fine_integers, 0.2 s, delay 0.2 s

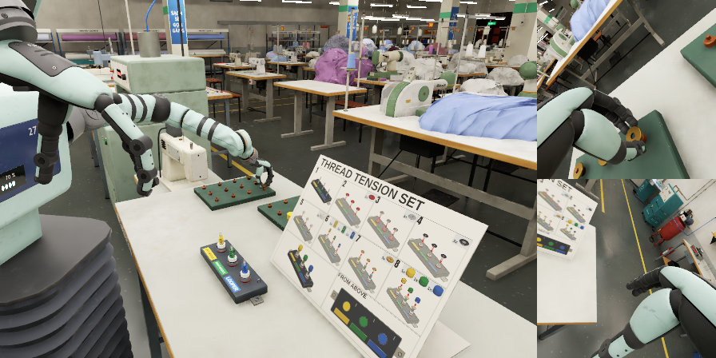R 468 -308 1225, 0 0 -100, 100 0 0, 81, tips 13 -10 103, 18 89 104, 3 90 105. L 462 611 842, 2 2 -100, -60 -80 -3, 18, tips 13 -24 105, 20 -54 105, 5 -55 105. Base. Camera 664 -575 1336, -14 92 -37, 99 15 -1
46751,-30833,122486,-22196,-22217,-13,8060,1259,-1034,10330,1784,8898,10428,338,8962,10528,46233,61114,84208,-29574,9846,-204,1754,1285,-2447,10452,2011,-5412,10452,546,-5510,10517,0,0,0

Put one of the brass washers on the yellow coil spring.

46750,-30840,122487,-22193,-22213,-30,8060,1258,-1031,10331,1785,8896,10429,337,8961,10529,45944,57101,88794,-29315,10575,-151,240,1314,-2936,10333,1911,-5230,10465,537,-5246,10430,7,0,-1
